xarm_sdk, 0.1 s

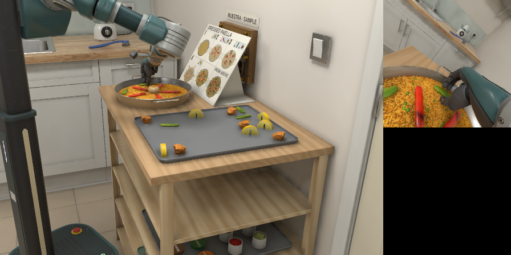R 494 30 42, 7 20 -98, 36 91 21, 20, tips 15 29 125, 24 64 125, 7 64 126, -10 40 66, -21 39 59. Base. Camera -541 -1327 519, 64 66 -38, 72 -69 1
arm.set_servo_cartesian([493.6, 29.9, 42.1, 167.9, -0.4, 158.4])
arm.set_gripper_position(180)
arm.move_thumb(15.3, 28.9, 124.6)
arm.move_index(23.7, 64.0, 125.1)
arm.move_middle(6.6, 64.5, 125.6)
arm.move_ring(-9.6, 40.3, 65.7)
arm.move_little(-21.1, 39.3, 59.3)
base.move(0.0, 0.0, 0.0)

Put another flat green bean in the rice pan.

arm.set_servo_cartesian([488.9, 19.2, 66.4, 168.2, -0.3, 157.9])
arm.set_gripper_position(224)
arm.move_thumb(15.3, 26.4, 124.6)
arm.move_index(23.7, 67.0, 126.1)
arm.move_middle(6.6, 67.5, 125.6)
arm.move_ring(-9.7, 39.8, 64.9)
arm.move_little(-20.8, 39.2, 59.3)
